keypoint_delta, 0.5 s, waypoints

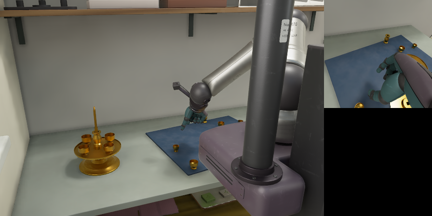R 96 459 1077, -38 90 20, 47 0 88, 29, tips 15 17 124, 15 77 126, 7 44 74, -10 40 66, -21 39 60. Base. Camera 569, 0 34 94, 100 1 0

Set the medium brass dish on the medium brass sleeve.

R692540562513500550557500521t500500500i500500500m500500500r500500500l500500500 B500500500
